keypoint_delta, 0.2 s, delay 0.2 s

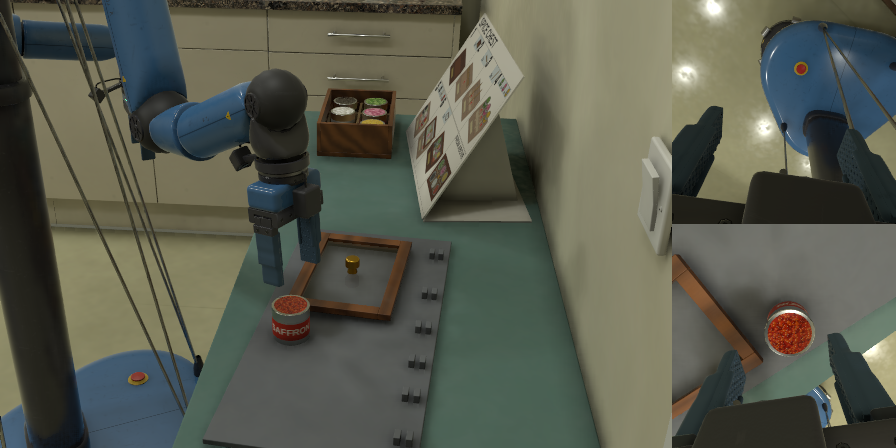R -55 575 989, 7 99 -9, -59 -3 -81, 68. L -416 715 1742, 0 100 0, 40 0 -92, 94. Base. Camera 1542, 0 46 89, 100 -1 0

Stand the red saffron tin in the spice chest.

R503505497494502503494501503 L500500500 B500500500
